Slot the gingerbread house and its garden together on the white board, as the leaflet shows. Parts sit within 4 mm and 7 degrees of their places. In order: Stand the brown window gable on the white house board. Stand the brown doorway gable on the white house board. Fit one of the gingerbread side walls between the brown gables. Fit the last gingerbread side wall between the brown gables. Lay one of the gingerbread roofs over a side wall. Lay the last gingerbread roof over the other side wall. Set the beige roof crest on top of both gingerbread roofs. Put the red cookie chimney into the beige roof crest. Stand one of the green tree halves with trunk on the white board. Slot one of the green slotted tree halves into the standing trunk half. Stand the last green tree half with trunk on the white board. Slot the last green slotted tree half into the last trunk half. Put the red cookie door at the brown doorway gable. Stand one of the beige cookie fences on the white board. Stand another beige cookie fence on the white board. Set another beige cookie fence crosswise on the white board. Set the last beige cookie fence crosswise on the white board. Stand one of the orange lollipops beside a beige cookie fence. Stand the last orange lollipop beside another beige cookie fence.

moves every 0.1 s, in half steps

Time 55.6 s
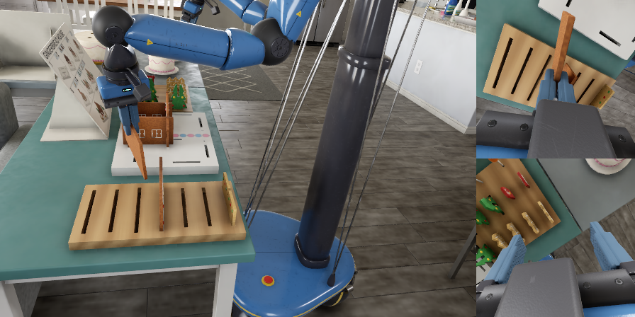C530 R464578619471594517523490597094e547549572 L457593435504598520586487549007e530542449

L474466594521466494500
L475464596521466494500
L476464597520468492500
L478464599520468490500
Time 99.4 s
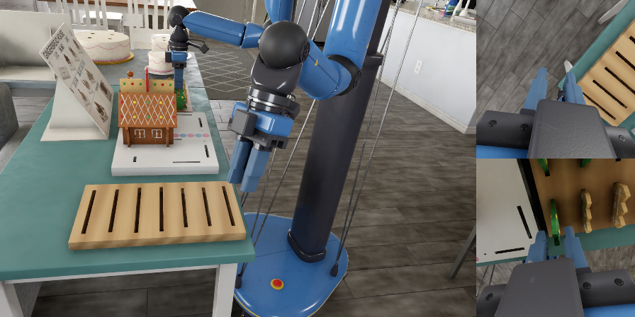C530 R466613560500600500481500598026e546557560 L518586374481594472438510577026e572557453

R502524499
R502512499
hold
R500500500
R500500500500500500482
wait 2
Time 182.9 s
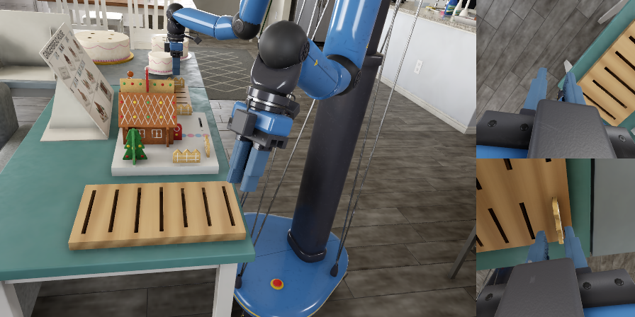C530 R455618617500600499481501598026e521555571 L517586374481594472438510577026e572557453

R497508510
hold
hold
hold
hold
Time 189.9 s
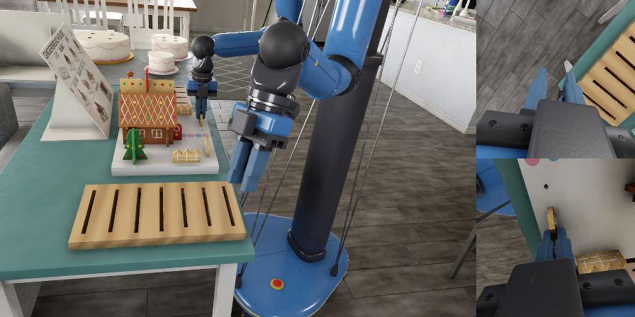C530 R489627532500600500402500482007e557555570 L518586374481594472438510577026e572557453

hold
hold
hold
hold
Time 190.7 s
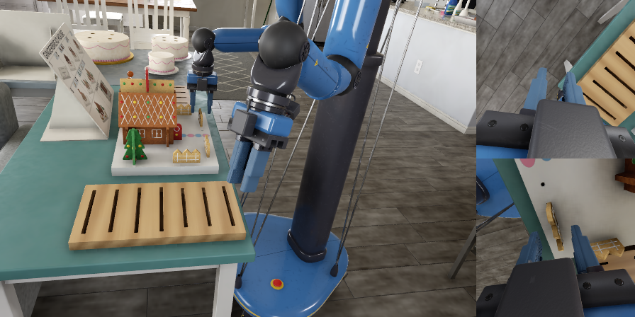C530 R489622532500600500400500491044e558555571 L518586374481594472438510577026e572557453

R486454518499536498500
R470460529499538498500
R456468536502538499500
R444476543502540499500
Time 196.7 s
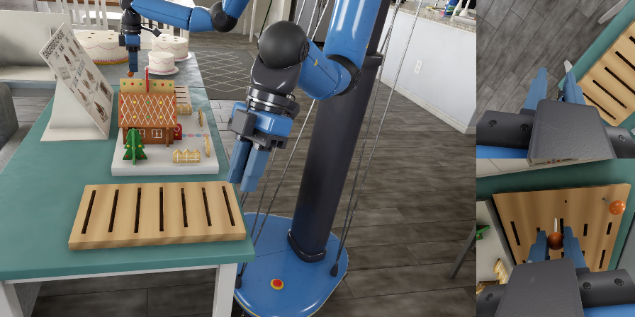C530 R424605576499600500466500594024e503551565 L517586374481594472438510577026e572557453

R578478437501462497500
R583482431501460497500
R586488428499460498500
R584492429499460498500
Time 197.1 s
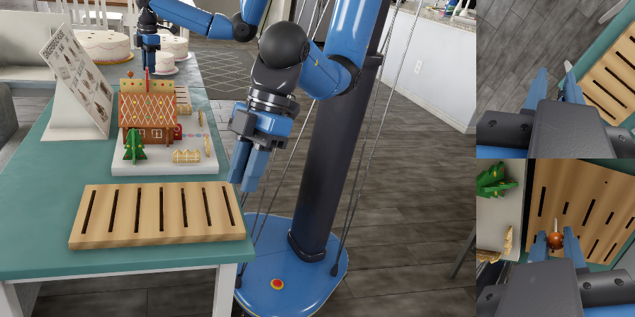C530 R442601561500600501440499580024e521556560 L518586374481594472438510577026e572557453

R584494429499460498500
R585498426499460498500
R584502424499462498500
R582506423499462498500
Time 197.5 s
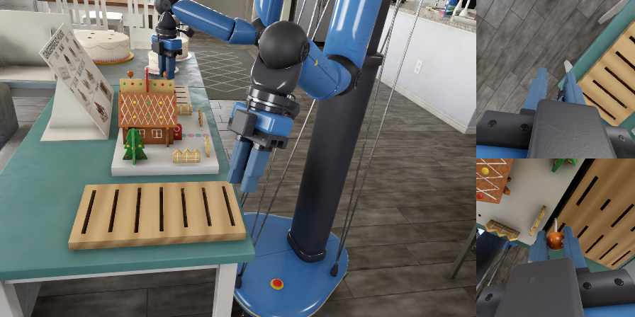C530 R460600545500600501419499559024e537558559 L518586374481594472438510577026e572557453

R579510422499460498500
R574514420499460498500
R568520415498460501500
R565524412498462501500
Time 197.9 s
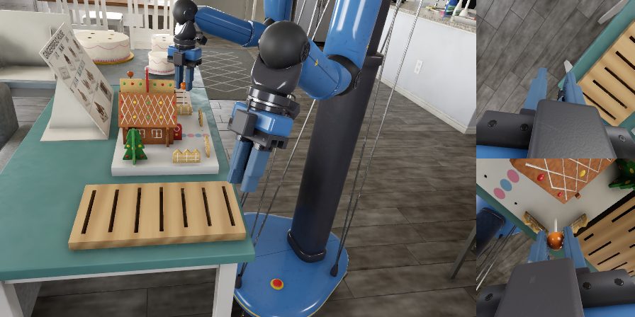C530 R476603527500600502405499532024e546557564 L518586374481594472438510577026e572557453

R562528411497462499500
R556530414497460497500
R550532418497460499500
R546532424497462499500
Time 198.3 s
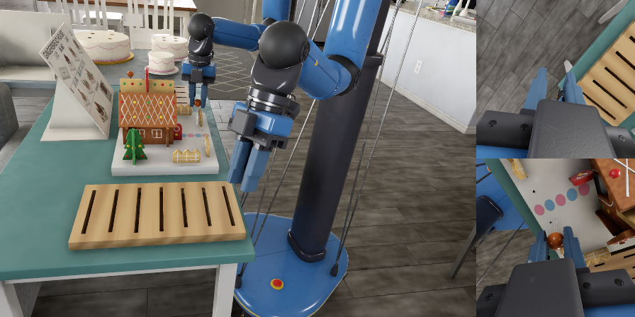C530 R489609509499600501400499503024e544557566 L518586374481594472438510577026e572557453

R537528440497466499500
R527524455497470499500
R516516474
R505510491500494500500
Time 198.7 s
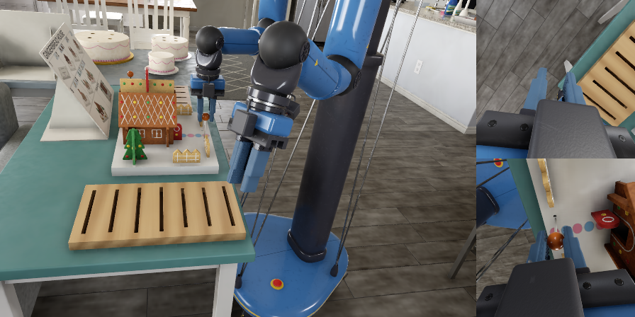C530 R495614499500600500402500482024e541558564 L518586374481594472438510577026e572557453

hold
R500502500500500500500
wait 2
R500498500
hold
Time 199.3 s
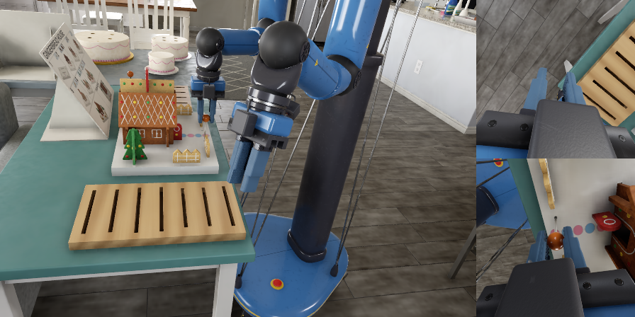C530 R495615498500600500402500482024e541558564 L518586374481594472438510577026e572557453

hold
R500502500
R500504500
R500504500
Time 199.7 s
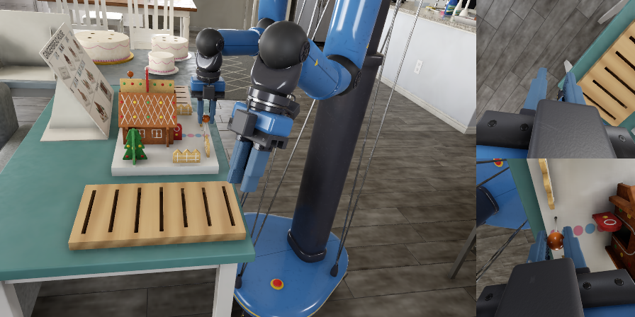C530 R495615498500600500402500482024e541558564 L518586374481594472438510577026e572557453

R500504500
R500506500
R500506500
R500506500
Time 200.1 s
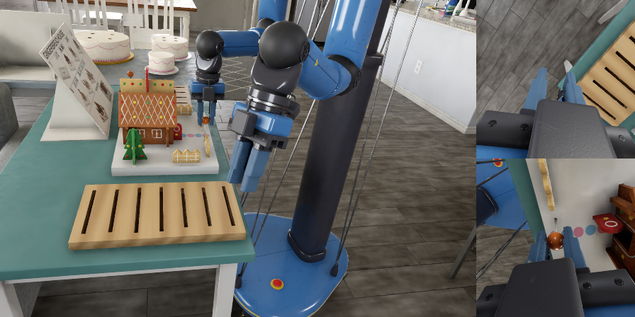C530 R495617498500600500402500482024e541558564 L518586374481594472438510577026e572557453

R500510500
R500512500
R500510500
R500510500
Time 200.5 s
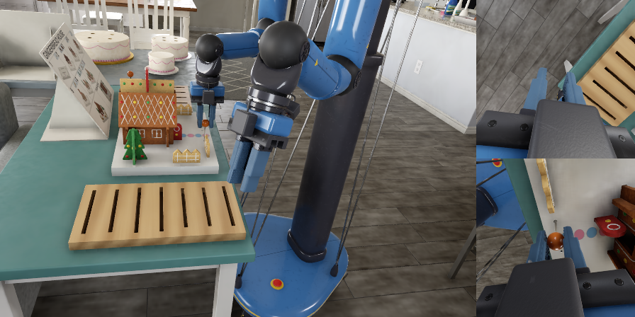C530 R495619498500600500402500482024e541558564 L518586374481594472438510577026e572557453

R503508501
hold
R500500500
hold
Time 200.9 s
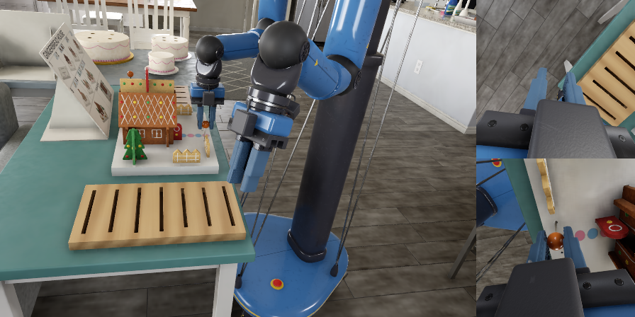C530 R495620498500600500402500482024e541558564 L518586374481594472438510577026e572557453

hold
R500500500500500500520
hold
hold
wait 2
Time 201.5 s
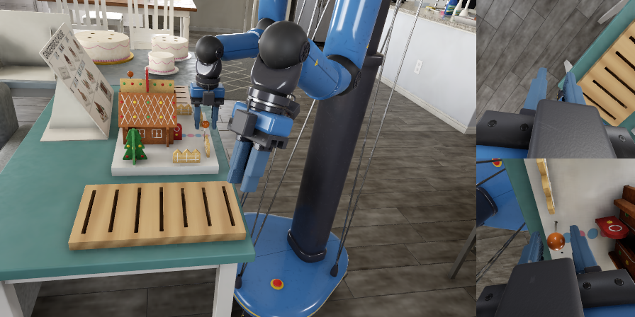C530 R495620498500600500402500482044e541558564 L518586374481594472438510577026e572557453

hold
R498496516500504500500
R490492545500512500500
R479490573502520499500
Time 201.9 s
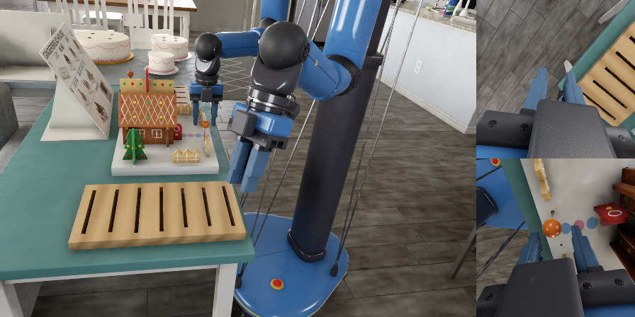C530 R493619505500600500401500488044e543557566 L518586374481594472438510577026e572557453

R468488588502526499500
R455486595500532500500
R447486594500536500500
R440486592502536499500
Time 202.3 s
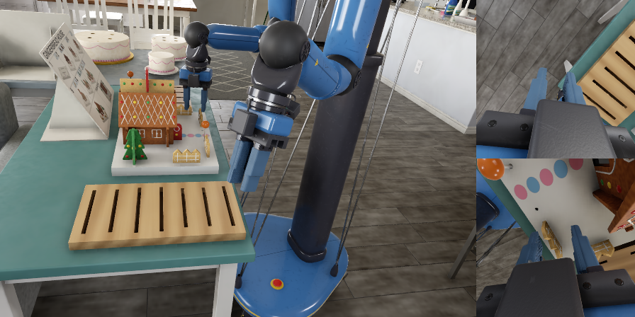C530 R483616526501600500401501513044e550557568 L518586374481594472438510577026e572557453

R434488590503538501500
R431488587503538501500
R430490585503538501500
R426490585503538501500
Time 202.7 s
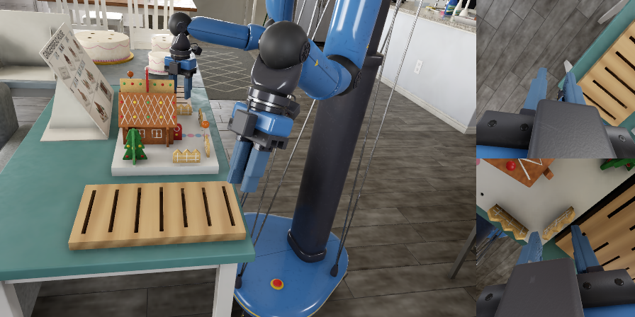C530 R468614545501600500409501541044e547557562 L518586374481594472438510577026e572557453

R425490583503538501500
R424490581501538502500
R422490580501538502500
R422490580503540501500
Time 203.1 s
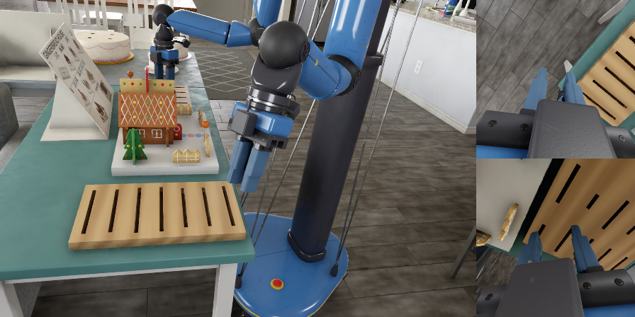C530 R453612560501600499422501562044e533558560 L518586374481594472438510577026e572557453

R423490582503540501500
R421492583503538501500
R422492580503538501500
R421494578501538502500
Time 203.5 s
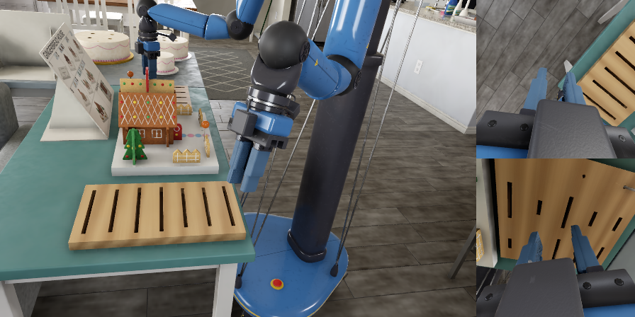C530 R434610580500600500447500585044e515555564 L518586374481594472438510577026e572557453

R421494578501538502500
R425496577500536500500
R428500573500534500500
R437502563501530502500
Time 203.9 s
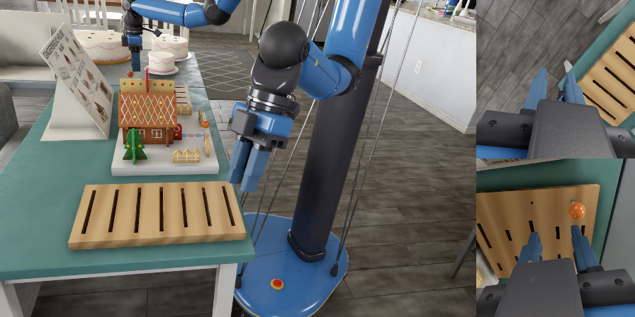C530 R418610597500600499472501596044e496546572 L518586374481594472438510577026e572557453

R451506549503524501500
R469506529503516501500
R487504511
R498504501
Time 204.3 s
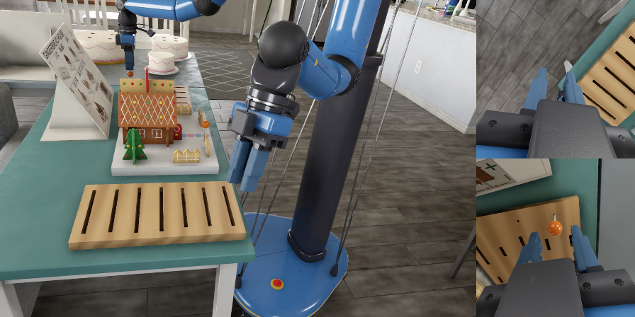C530 R412612603500600500481500598044e487540577 L518586374481594472438510577026e572557453

R502502499500500500500
hold
hold
hold
R500514500
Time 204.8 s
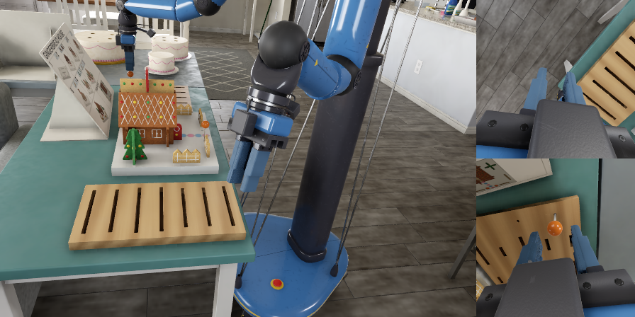C530 R412612602500600500481500598044e487540577 L518586374481594472438510577026e572557453

R502528499
R502532499
R500530500
R498522501
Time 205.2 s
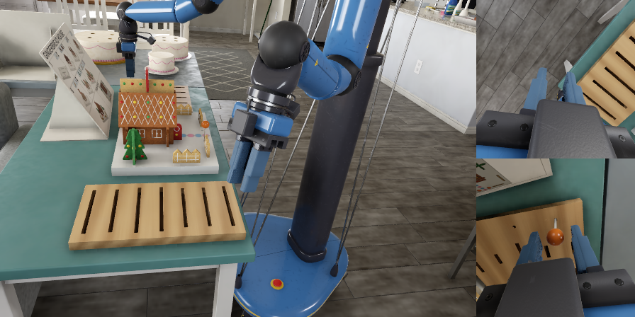C530 R413619602500600500481500598044e485539578 L518586374481594472438510577026e572557453

R498512501
hold
R502500499
R502500499500500500496
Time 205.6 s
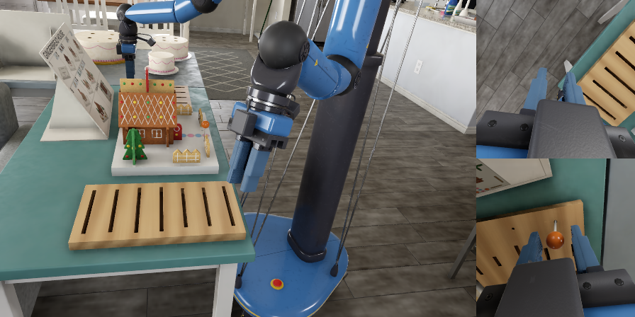C530 R412620602500600500481500598044e485538578 L518586374481594472438510577026e572557453

hold
hold
hold
hold
R500498500500500500496
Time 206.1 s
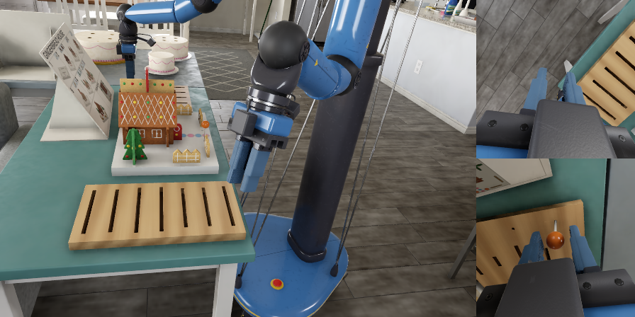C530 R412621602500600500481500598040e485538578 L518586374481594472438510577026e572557453

hold
R500500500500500500496
hold
R500500500500500500496
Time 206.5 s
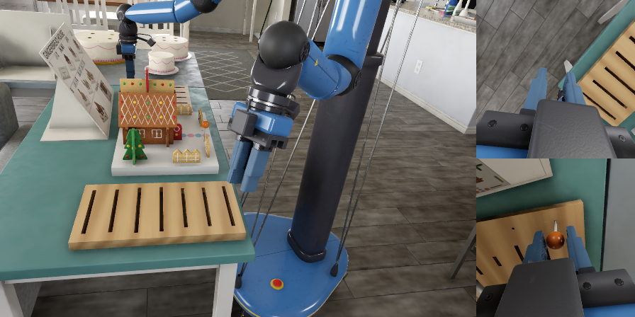C530 R412621602500600500481500598032e484538578 L518586374481594472438510577026e572557453

hold
R500498500500500500496
hold
R500500500500500500496
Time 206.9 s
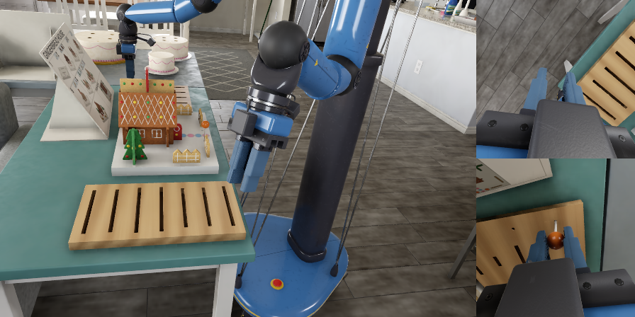C530 R412620602500600500481500598025e484538578 L518586374481594472438510577026e572557453

hold
R500498500500500500496
hold
hold
hold
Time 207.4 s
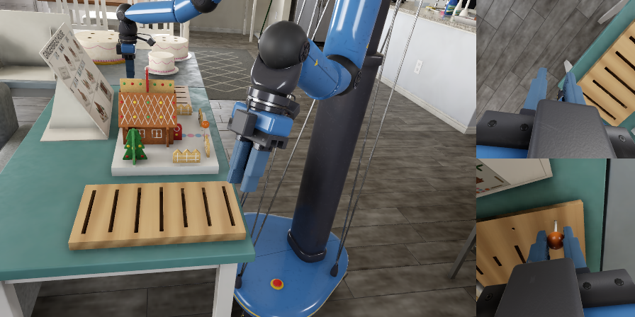C530 R412620602500600500481500598024e484538578 L518586374481594472438510577026e572557453

R500488500
R500474500
R502458499
R506448498
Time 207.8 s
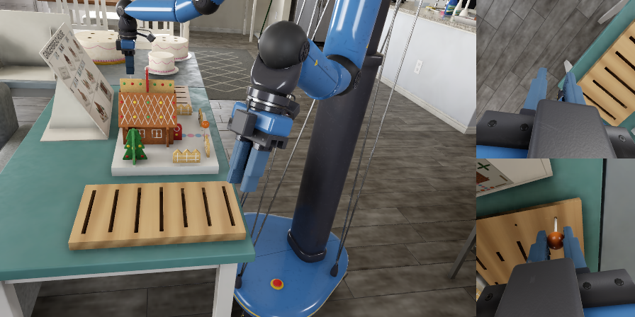C530 R412615602500600500481500598024e486539577 L518586374481594472438510577026e572557453

R518450485500492500500
R534458465500482500500
R549464449500476500500
R560470438499470498500
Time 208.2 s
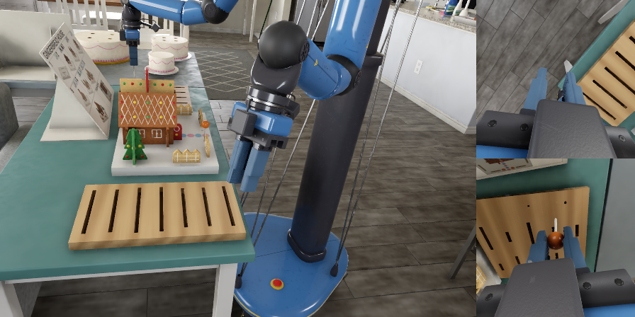C530 R419605596499600501470499596024e496546572 L518586374481594472438510577026e572557453

R569476430499466498500
R573480424499464498500
R576486421497462499500
R578488420497460499500
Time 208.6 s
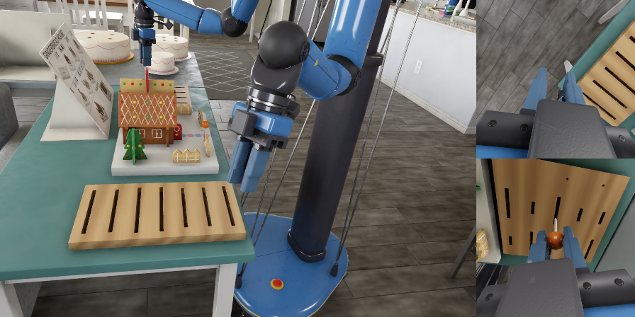C530 R434600579500600500446500584024e512554565 L518586374481594472438510577026e572557453

R577492418500460500500
R576496419500462500500
R575498417497462499500
R572500416497460499500
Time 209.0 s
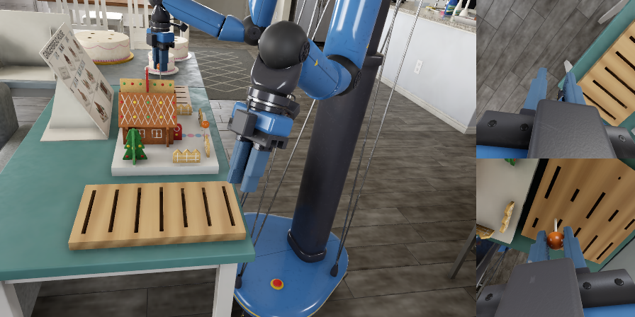C530 R451599562499600500424499565024e530557560 L518586374481594472438510577026e572557453

R572504416498460501500
R572508414498462501500
R568512411496462501500
R566516410496460501500
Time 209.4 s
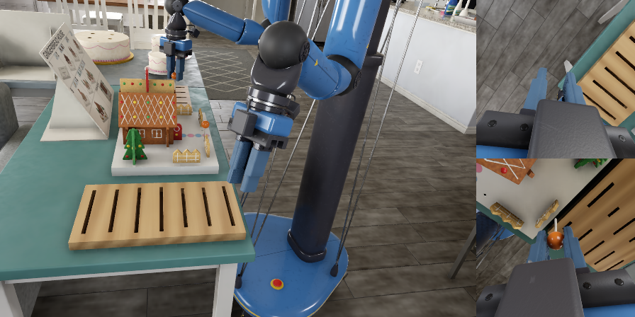C530 R467600543498600499408499540024e544557561 L518586374481594472438510577026e572557453

R560520408496460501500
R554524408496462501500
R547528413496462501500
R546532424498462501500
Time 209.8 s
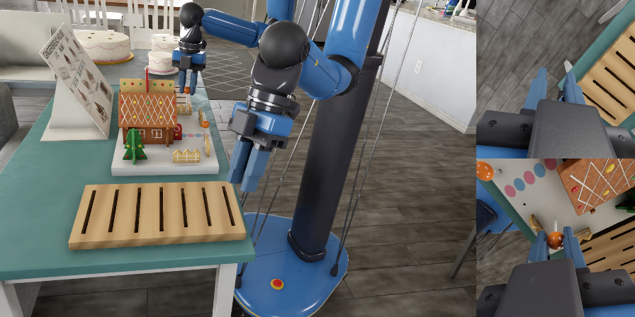C530 R479605523497600497401497512024e548557566 L518586374481594472438510577026e572557453

R545534444500464500500
R546532465502466499500
R545530489503472497500
R539526506505480496500
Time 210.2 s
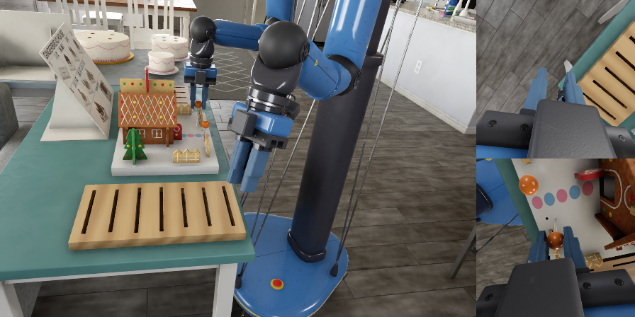C530 R487611515498600498401497489024e549557569 L518586374481594472438510577026e572557453

R523518508503488497500
R508510503
hold
hold
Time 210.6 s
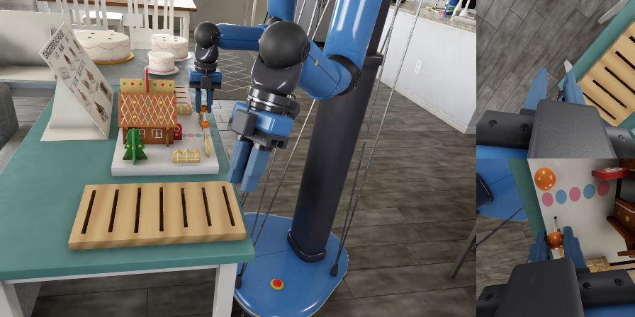C530 R492615516500600500402500481024e550556571 L518586374481594472438510577026e572557453

R500500500
hold
hold
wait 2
R500502500
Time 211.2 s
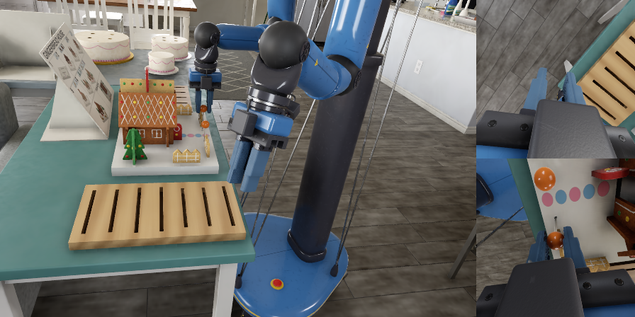C530 R492615516500600500402500481024e550556571 L518586374481594472438510577026e572557453

R500504500
R500506500
R500506500
R500504500
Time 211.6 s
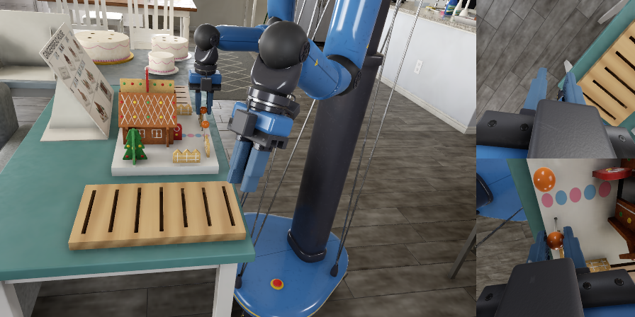C530 R492616516500600500402500481024e550556571 L518586374481594472438510577026e572557453

R500504500
R500508500
R500510500
R500510500
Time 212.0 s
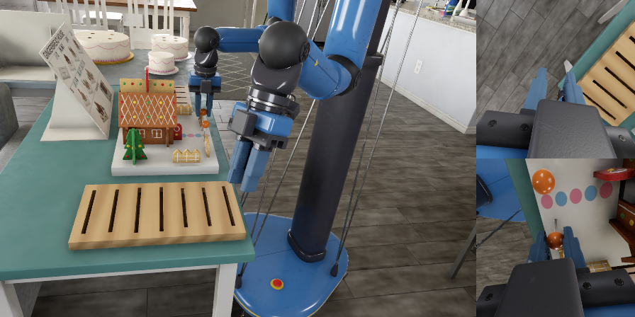C530 R492618516500600500402500481024e550556571 L518586374481594472438510577026e572557453

R501510502
R500510500
R500508500
hold
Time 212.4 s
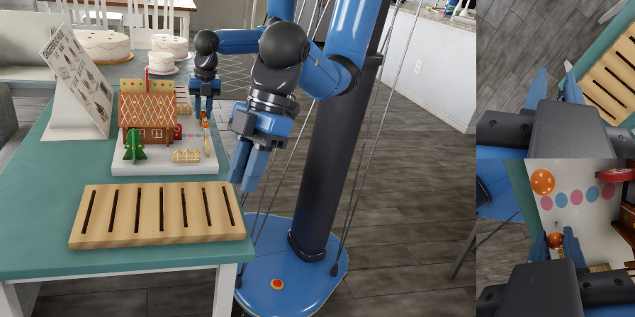C530 R491620516500600500402500481024e550556571 L518586374481594472438510577026e572557453

hold
hold
R500500500500500500520
hold
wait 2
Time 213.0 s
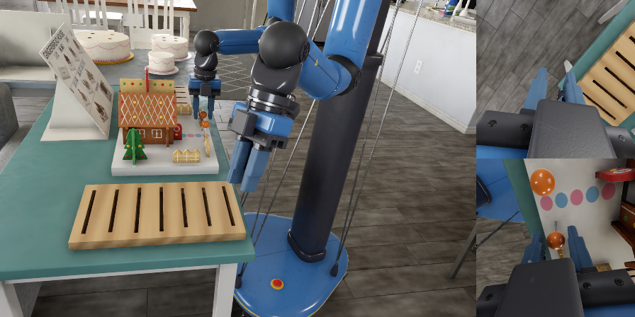C530 R491620516500600500402500481042e550556571 L518586374481594472438510577026e572557453

hold
hold
R503482501
R506454500
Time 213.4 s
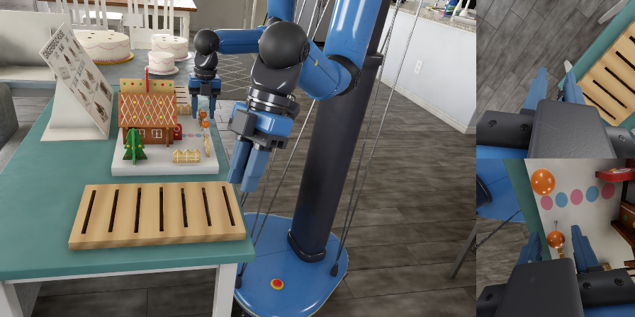C530 R492618516500600500402500481044e550556571 L518586374481594472438510577026e572557453

R514430499
R522416500
R524420501
R522434500
